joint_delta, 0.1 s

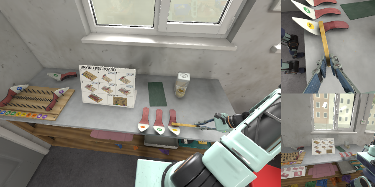R joints 50 55 -2 105 43 51 -1, 375 -205 38, 19 57 -80, 97 -1 23, 13. Torso joints 404. Base. Head 6 49. Camera -2 143 758, 66 7 -75, 10 -99 0

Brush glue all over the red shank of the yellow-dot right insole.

R489487518548521462489496 B500500500 E499500
